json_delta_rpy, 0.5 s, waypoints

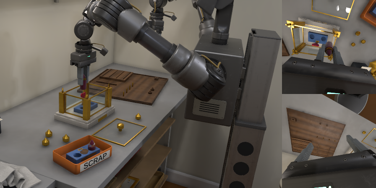R 366 -286 1082, 0 0 -100, -46 89 0, 110. L 554 150 983, 0 0 -100, 21 98 0, 25. Base. Camera 40 1338 1423, 21 -91 -35, -96 -25 8

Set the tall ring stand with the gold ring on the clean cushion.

{"right": {"position": {"x": -0.1, "y": 0.4, "z": 0.2}}, "left": {"position": {"x": 11.9, "y": -29.7, "z": -60.3}, "rotation": {"roll": -0.4, "pitch": -0.6, "yaw": 1.2}, "grip": 0.17}}
